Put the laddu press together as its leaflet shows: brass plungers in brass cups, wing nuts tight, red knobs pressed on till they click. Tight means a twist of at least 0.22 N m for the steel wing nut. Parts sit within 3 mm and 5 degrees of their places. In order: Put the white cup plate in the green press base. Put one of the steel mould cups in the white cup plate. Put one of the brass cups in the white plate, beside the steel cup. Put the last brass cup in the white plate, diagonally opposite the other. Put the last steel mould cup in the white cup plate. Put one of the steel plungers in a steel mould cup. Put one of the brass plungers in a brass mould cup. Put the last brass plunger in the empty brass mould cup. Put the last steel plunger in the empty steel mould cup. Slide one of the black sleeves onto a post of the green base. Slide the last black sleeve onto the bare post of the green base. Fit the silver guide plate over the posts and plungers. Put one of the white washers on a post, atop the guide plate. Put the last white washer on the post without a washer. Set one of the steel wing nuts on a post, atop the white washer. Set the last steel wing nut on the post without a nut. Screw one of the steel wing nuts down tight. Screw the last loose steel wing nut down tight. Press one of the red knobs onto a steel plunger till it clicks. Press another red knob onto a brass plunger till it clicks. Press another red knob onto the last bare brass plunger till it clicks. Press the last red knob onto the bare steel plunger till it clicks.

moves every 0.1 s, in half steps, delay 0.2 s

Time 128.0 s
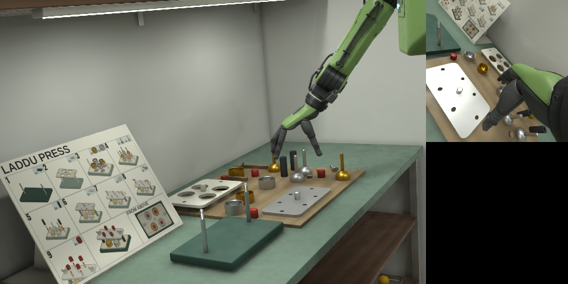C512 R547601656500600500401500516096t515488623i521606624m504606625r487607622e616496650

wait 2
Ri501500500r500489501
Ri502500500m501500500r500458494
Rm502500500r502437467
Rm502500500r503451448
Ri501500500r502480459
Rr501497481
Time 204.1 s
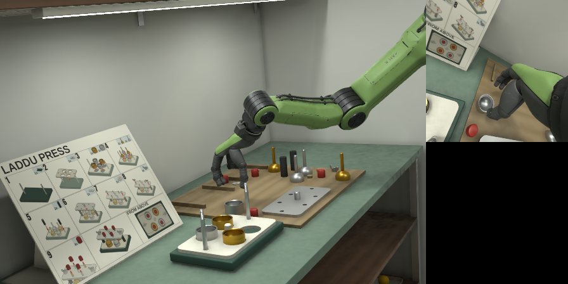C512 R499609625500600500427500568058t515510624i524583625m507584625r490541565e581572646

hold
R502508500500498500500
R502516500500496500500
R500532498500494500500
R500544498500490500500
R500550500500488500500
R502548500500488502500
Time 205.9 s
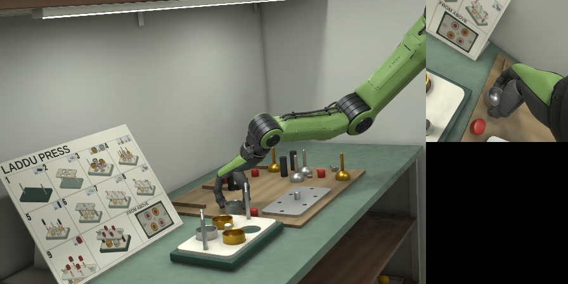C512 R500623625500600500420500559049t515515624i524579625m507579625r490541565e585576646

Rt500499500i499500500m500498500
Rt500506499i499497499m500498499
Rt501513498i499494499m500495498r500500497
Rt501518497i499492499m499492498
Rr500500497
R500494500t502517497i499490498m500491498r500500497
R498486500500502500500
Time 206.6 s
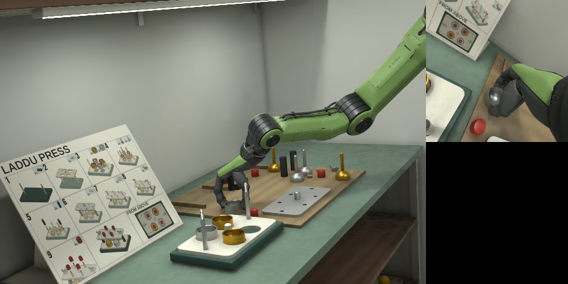C512 R500623624500600500420500559043t515517624i523576625m506576625r490541563e585576646

R496472500500506500500t501517497r500500497
R498454500500512500500
R497438510500518500500i500491499r500501497
R489430523500522500500
R479440542500526500500
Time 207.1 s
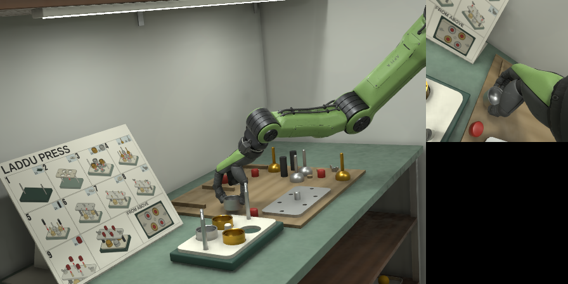C512 R499618625500600500422500563042t515517624i523575625m506575625r490541559e584575646

R469460561500530500500r500501499
R465476570500526500500
R468488563500520500500
R478494548500512500500
R488496531
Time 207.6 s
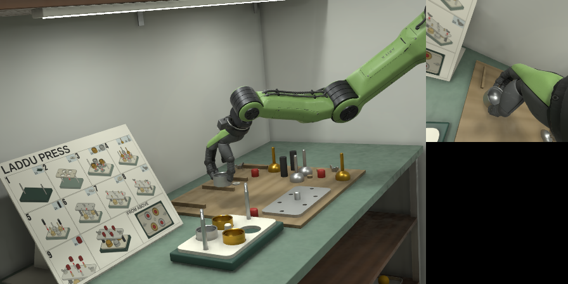C512 R493606636500600500439500579042t515517624i524575625m507575625r490543556e577566646

R494496517502502502500
hold
hold
hold
hold
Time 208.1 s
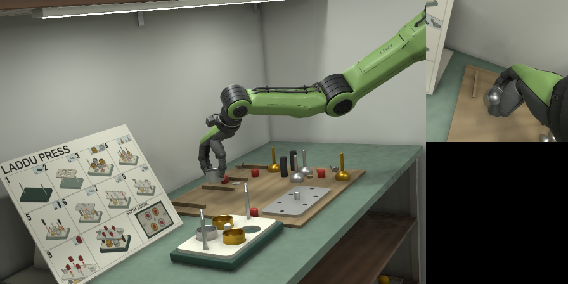C512 R489605644500600500444500583042t515517624i524575625m507575625r490543556e574562647

hold
hold
R500498498
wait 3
B500500505
B500500518
R500498496500500500500 B500500536
B500500552
B500500561
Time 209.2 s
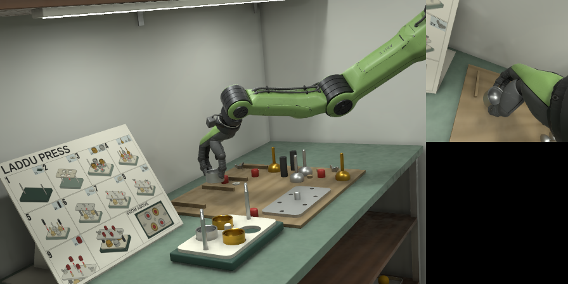C512 R489605640500600500442500582042t515517624i524575625m507575625r490543556e574562645

R503496497 B500500565
B500500560
B500500549
R501498503 B500500533
R499498504 B500500515
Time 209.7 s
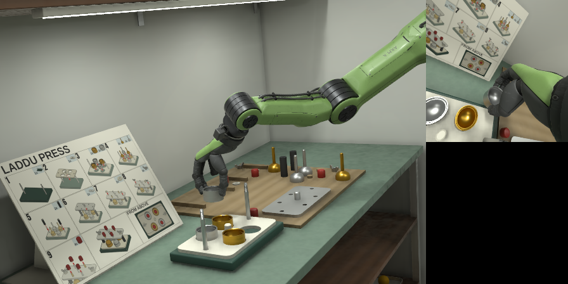C512 R488605597500600500426500568042t515517624i524575625m507575625r490543556e570563620

R498498506
hold
hold
hold
hold
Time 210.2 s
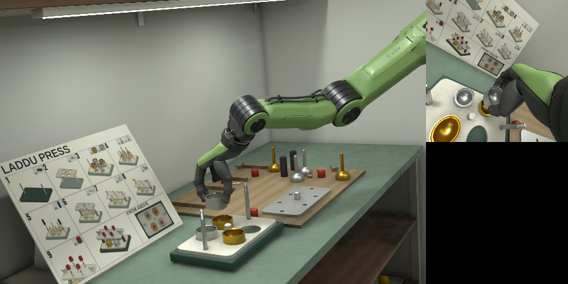C512 R489605586500600500422500563042t515517624i524575625m507575625r490543556e570562613

R502488501
R504478502500502500500
R515468496500504500500
R532468486500506500500
R556478472
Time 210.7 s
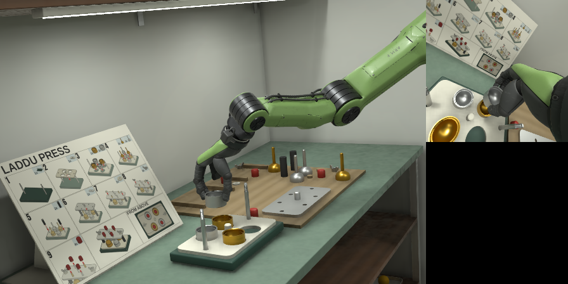C512 R489603586500600500423500564042t515517624i524575625m507575625r490543556e570562614

R574496465
R572522466501496498500
R557542474501490498500
R533556484501486498500t502518497m500493499r500501499
R513558490500488500500
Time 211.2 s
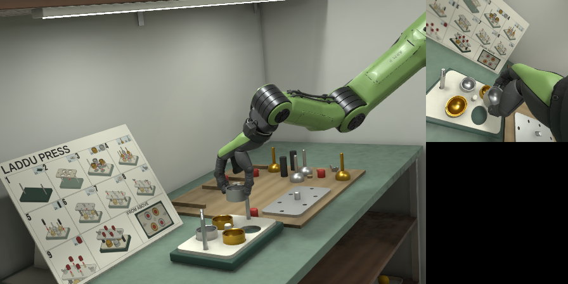C512 R503601580499600500424499565042t515517624i524575625m507575625r490543556e574568616

R504546495498490499500
R501526498500494500500
R501510498
R501502498
hold
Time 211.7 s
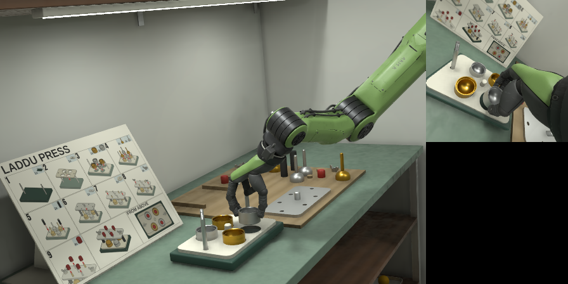C512 R507613577500600500418500557042t515518624i525575625m507576626r490544555e578574618

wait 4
R500496500
hold
hold
hold
R500500500
R500504500501498498500
R498508499502496496500
R498508499502496494500
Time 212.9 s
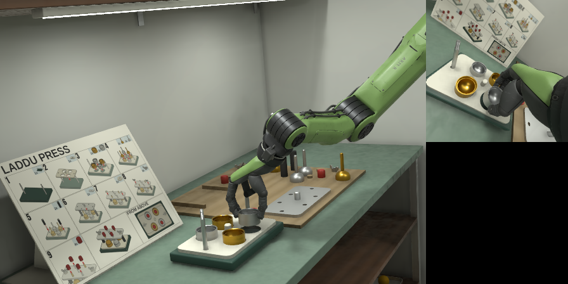C512 R507614578500600500418500557042t515518624i525575625m507576626r490544555e578574618

R498508499502496496500
R501508498501496498500
R502508501
R502508501500498500500
R500510500500496500500
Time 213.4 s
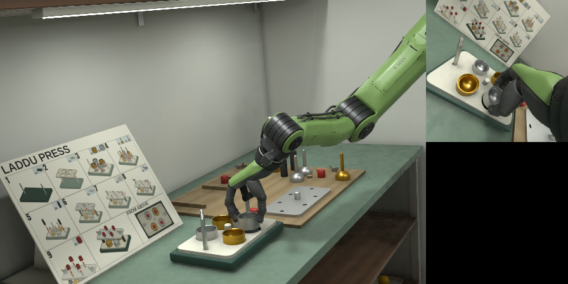C512 R507616577503600502416501555042t515518624i525575626m507576626r490544555e578574617

R501510498
R501508498500498500500
R502508501500498500500
R500508500500498500500
hold
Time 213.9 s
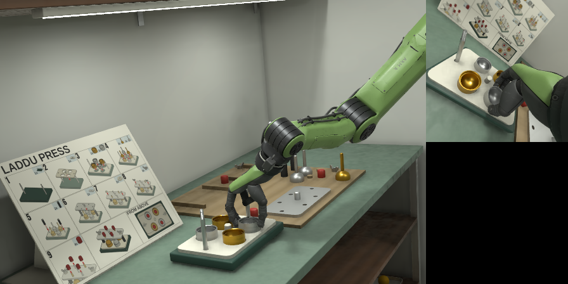C512 R507619577503600502415501552042t515518624i525575625m507575626r490544555e579575617

hold
Rt501513498i498493499m500494498
R498500499t500505500i499498500m500498500
R498496499500502500500t500499500i500501500m500501500
R498494499t500498500i501502500m500503500
R499486497500504500500t500498500i501503500m500504500
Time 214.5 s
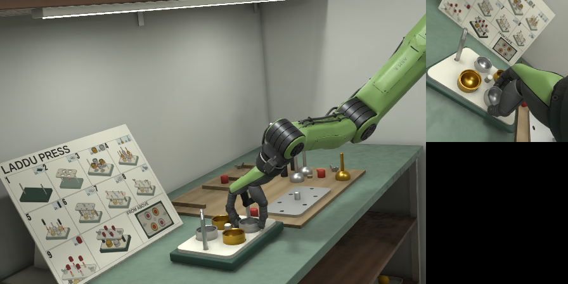C512 R507620578503600502414501552043t516517624i524575626m506575625r490544555e579575617

R501478498500506500500t500497500i500504500m500505500
R501464498500508500500t500496500i500505500m500506500r500498504
R500448500500512500500t500497500i499504500m500504500r500497506
R500428500500514500500t500499500m500502500r500498507
R500418500500514500500r500499506
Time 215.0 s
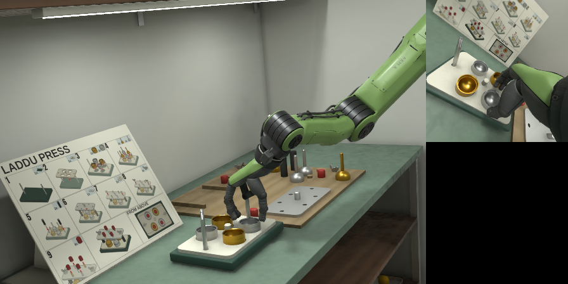C512 R507614577503600502417501556055t515511624i525581626m506582626r490542558e578573617

R502424501499510502500
R502438501499508502500r500500503
R501460503499506502500
R499478502498504504500r500500501
R500492500
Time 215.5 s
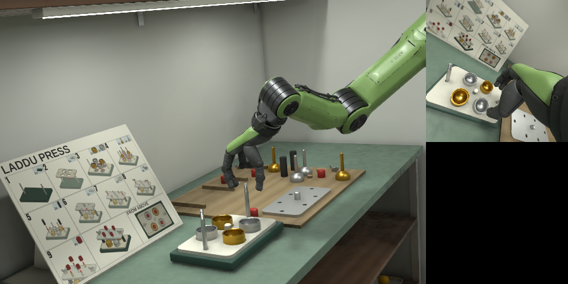C512 R507597577502600501423501564056t515511624i524582626m506583626r490540565e573568615

hold
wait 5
R502502501
hold
R500500500
hold
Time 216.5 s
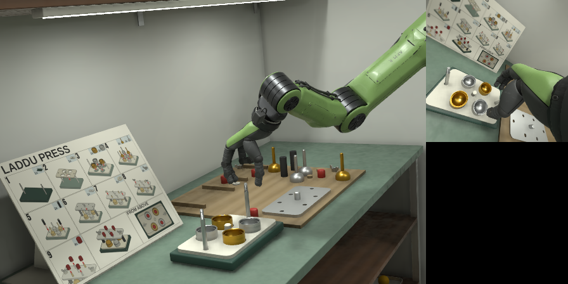C512 R507594578500600500424500565056t515511624i524582626m506583626r490540566e573567615

Ri500501500m500499499
Rt500495501i498507501m499488496
Rt500486501i495515501m498470480
Rt500481499i494519498m499466462
Rt500483498i494514497m501477460
hold
Rm501497491
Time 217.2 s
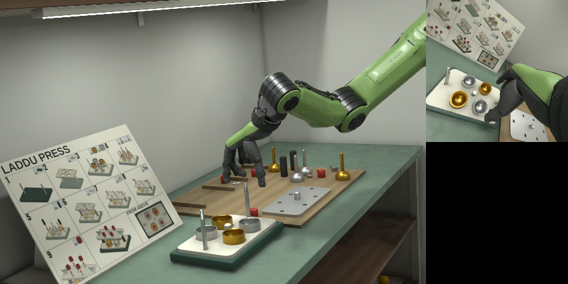C512 R507594578500600500424500565061t515501626i520596627m504558611r490540566e573567615

Rm501499494
Rm500500496
B500500498
B500500490
B500500478
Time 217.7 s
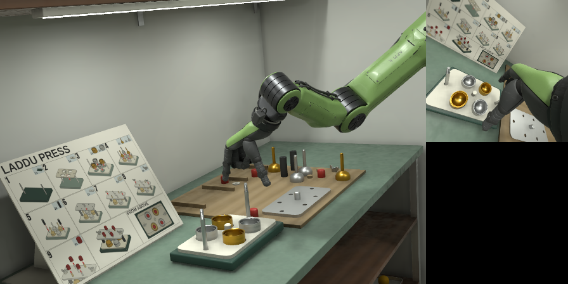C512 R507594578500600500424500565070t515488623i516604624m506543575r490540566e573567615

R501500503500502500500 B500500465
B500500455
R499500504 B500500445
B500500438
B500500430
